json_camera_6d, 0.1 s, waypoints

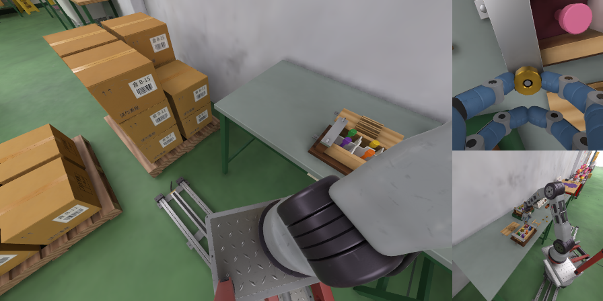R 669 6 504, 10 49 86, -55 -69 46, 20, tips 19 -17 146, 18 19 146, -18 6 142, -18 -5 142. Base. Camera 519, 0 -56 -83
{"arm": {"position": [0.669, 0.006, 0.504], "rotation": [-0.827, 0.525, -0.203, -0.554, -0.693, 0.462], "gripper": 0.020, "thumb": [0.019, -0.017, 0.146], "index": [0.018, 0.019, 0.146], "middle": [-0.018, 0.006, 0.142], "ring": [-0.018, -0.005, 0.142]}, "base": [0.000, 0.000, 0.000]}

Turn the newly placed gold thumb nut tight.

{"arm": {"position": [0.673, 0.012, 0.500], "rotation": [-0.983, 0.184, 0.025, -0.140, -0.824, 0.549], "gripper": 0.006, "thumb": [0.019, 0.000, 0.138], "index": [0.018, -0.007, 0.135], "middle": [-0.018, -0.006, 0.136], "ring": [-0.018, 0.007, 0.136]}, "base": [0.001, 0.000, 0.000]}
